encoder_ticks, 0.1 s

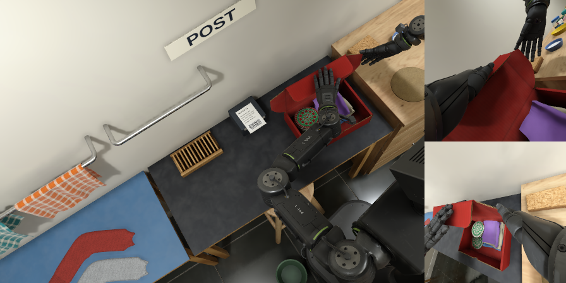R joints 25 80 -45 80 139 -60 20, 443 -392 223, -17 93 -32, 77 -8 -63, 25, tips 48 87 62, 23 121 81, 4 129 85, -15 121 82, -33 103 72. L joints 67 1 -100 85 1 -43 81, 494 -229 201, 34 -34 -88, -62 62 -48, 25, tips 47 -87 62, 22 -120 82, 4 -129 85, -15 -122 81, -33 -103 72. Torso joints 820. Base. Camera 138 340 1502, 38 -10 -92, -67 -72 -19
2332,2953,1538,2954,3630,1365,2280,25,48,87,62,23,121,81,4,129,85,-15,121,82,-33,103,72,2814,2055,911,3019,2061,1554,2971,25,47,-87,62,22,-120,82,4,-129,85,-15,-122,81,-33,-103,72,820,0,0,2048

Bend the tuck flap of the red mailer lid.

2313,2971,1536,2985,3647,1392,2280,25,47,87,64,22,121,81,4,128,86,-15,121,82,-33,103,72,2823,2046,901,2999,2110,1566,2957,10,47,-87,62,22,-121,81,3,-116,97,-14,-110,93,-34,-101,74,819,0,0,2048
